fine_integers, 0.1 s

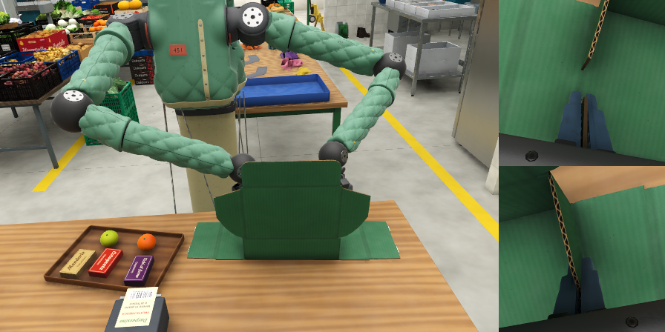R 702 179 37, 23 -2 -97, -8 -100 0, 2. L 674 452 40, 39 -4 -92, -9 -100 0, 4. Base. Camera 1626 214 778, -88 -1 -48, 2 100 -6
70199,17891,3745,31095,-1288,3623,207,67435,45228,3984,30579,-1373,6214,446,0,0,0

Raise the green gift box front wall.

70120,17838,3792,31138,-1286,3595,0,68419,44994,2661,30502,-1367,6439,3529,5,-1,-3
